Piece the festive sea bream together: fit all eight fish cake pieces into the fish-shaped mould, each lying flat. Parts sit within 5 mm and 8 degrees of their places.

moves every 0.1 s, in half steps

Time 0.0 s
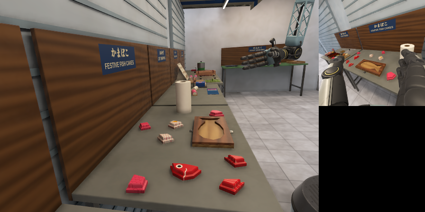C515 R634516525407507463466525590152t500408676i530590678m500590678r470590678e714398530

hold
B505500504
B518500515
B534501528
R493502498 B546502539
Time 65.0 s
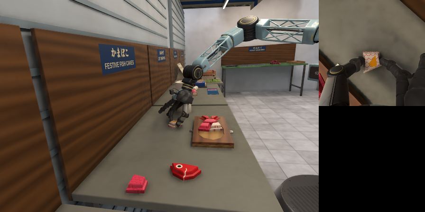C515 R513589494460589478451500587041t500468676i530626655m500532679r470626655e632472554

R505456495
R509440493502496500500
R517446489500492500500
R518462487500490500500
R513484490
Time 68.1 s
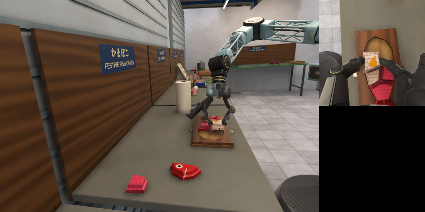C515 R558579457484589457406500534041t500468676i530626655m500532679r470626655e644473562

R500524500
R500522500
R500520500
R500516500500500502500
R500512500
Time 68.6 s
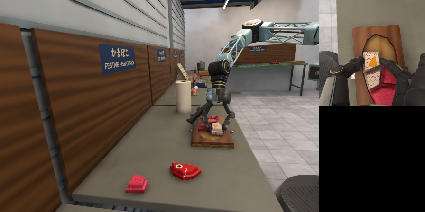C515 R558585457484589457406499534041t500468676i530626655m500532679r470626655e643476562

hold
hold
hold
Rt500492500m500505500
hold
Rm500505500
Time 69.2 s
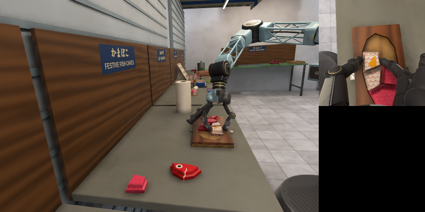C515 R558586457484589457406499534051t500462676i530626655m500536679r470626655e643476562

Rt500495500m500505500
Rt500499500m500503500
Rm500501500
Rt500501500
hold
Rt500501500
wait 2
R502490500t500497500i500499501m500502500r500498502
R500476498t500493500m500506500
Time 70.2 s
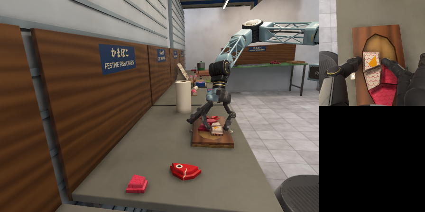C515 R559584457483589457406499534057t500459676i530626656m500540679r470626656e643476562

R491458491t500491500i500499501m500507500
R479444479500502500500
R457450456504508501500
R438464436507514503500
R426480424508518503500
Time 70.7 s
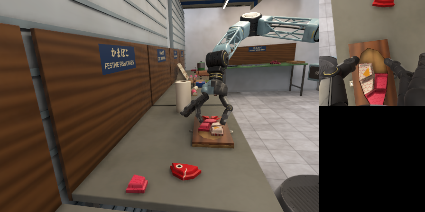C515 R548573446480590461409497541070t500452676i530625656m500546679r470624657e635467554

R424488422509522505500
R424494422507522505500
R424498422507522505500
R424500424505524505500
R424500422503524506500
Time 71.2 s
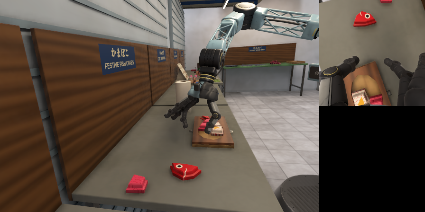C515 R527572426470591471419492558071t500452676i530625656m500546679r470624657e614458530

R424500422503522506500
R424502424501522506500
R424500424499522504500
R422502424496522503500
R422502424496522503500
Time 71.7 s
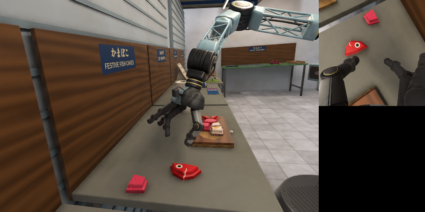C515 R507572405463590477433491573071t500452676i530625656m500546679r470624657e599461506

R422502424494522503500
R424502424492520503500
R423504426492520503500
R425508428492518501500
R427512432492516501500
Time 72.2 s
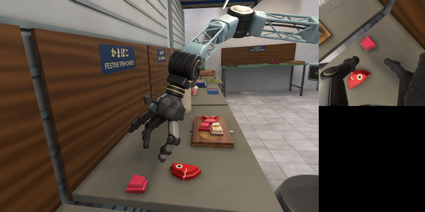C515 R486573385459589477446497584071t500452676i530625656m500546679r470624657e589471483

R437520443492514501500
R448526451494510501500
R463530465
R474532477
R487526492
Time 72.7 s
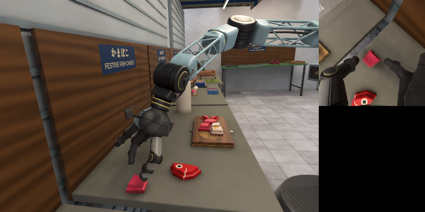C515 R475580375458588477451500587071t500452676i530625656m500546679r470624657e584484467

R493516497
R498508500
R500504502
hold
R500500502
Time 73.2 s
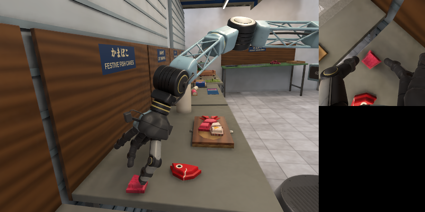C515 R475581375458588477451500587071t500452676i530625656m500546679r470624657e584485466

R500502500
R500510500
R500520502
R501530504
R501536504
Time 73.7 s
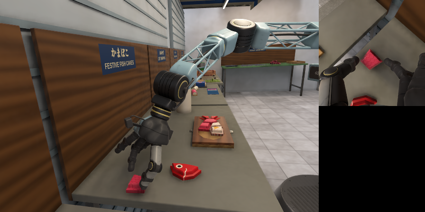C515 R475586375458588477451500587071t500452676i530625656m500546679r470624657e584488466

R500528502
R500516500
hold
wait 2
Rt500508500i500501499m500493500r500502498
hold
